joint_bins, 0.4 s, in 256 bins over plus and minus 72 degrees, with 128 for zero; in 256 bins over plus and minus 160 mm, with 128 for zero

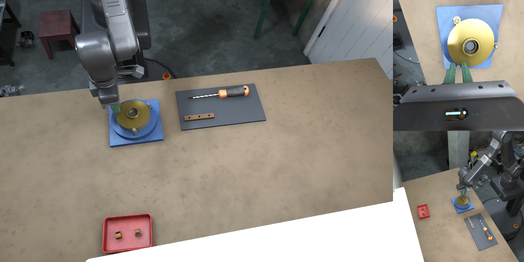R joints -8 37 96 0 47 -86, 514 -1 68, 0 0 -100, 100 6 0, 15. Torso joints 420. Base. Camera 986 120 750, -46 13 -88, 18 98 6

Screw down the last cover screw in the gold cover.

128 128 128 128 129 104 1 128 128 128 128
